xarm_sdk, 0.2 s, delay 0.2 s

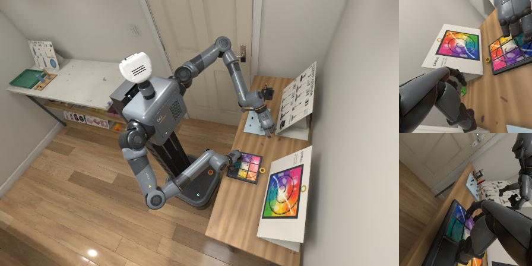R 470 46 38, 31 7 -95, -1 100 7, 31, tips 17 14 109, 27 79 110, 6 43 68, -13 41 60. L 573 265 138, 29 16 -94, -65 75 -7, 36, tips 17 -10 114, 27 -82 115, 6 -44 75, -13 -41 66. Base. Camera 709 -417 1120, -42 42 -81, 85 49 -19
right.set_servo_cartesian([469.7, 46.3, 38.2, 175.6, 18.3, 179.5])
right.set_gripper_position(271)
right.move_thumb(16.9, 14.1, 108.6)
right.move_index(26.9, 78.9, 110.0)
right.move_middle(5.6, 43.5, 67.8)
right.move_ring(-13.3, 41.5, 60.4)
left.set_servo_cartesian([573.0, 264.6, 137.8, -175.6, 19.1, -137.7])
left.set_gripper_position(320)
left.move_thumb(16.7, -10.4, 113.7)
left.move_index(27.1, -82.3, 114.9)
left.move_middle(5.6, -43.7, 74.6)
left.move_ring(-13.1, -40.6, 66.3)
base.move(0.0, 0.0, 0.0)

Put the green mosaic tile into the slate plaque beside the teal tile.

right.set_servo_cartesian([536.2, 26.1, 49.1, 175.8, 21.6, 179.5])
right.set_gripper_position(90)
right.move_thumb(16.9, 28.3, 107.9)
right.move_index(25.2, 66.5, 109.1)
right.move_middle(5.6, 43.8, 75.4)
right.move_ring(-13.6, 40.0, 67.0)
left.set_servo_cartesian([573.1, 264.6, 137.8, -175.6, 19.1, -137.7])
left.set_gripper_position(319)
left.move_thumb(16.8, -10.8, 113.2)
left.move_index(26.8, -81.7, 114.4)
left.move_middle(5.6, -43.7, 73.9)
left.move_ring(-13.2, -40.6, 66.4)
